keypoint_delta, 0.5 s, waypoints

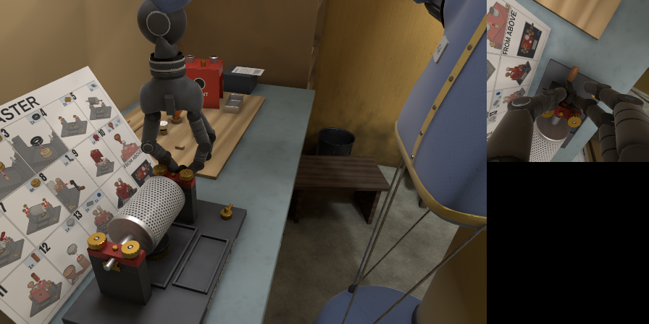R -117 370 557, 3 100 -6, 99 -3 13, 20, tips 0 -14 176, 15 36 178, -15 20 181. Camera 1293, 1 55 84, 100 -3 0

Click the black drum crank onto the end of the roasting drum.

R499501497515499502485500498t500507497i500500500m500487496
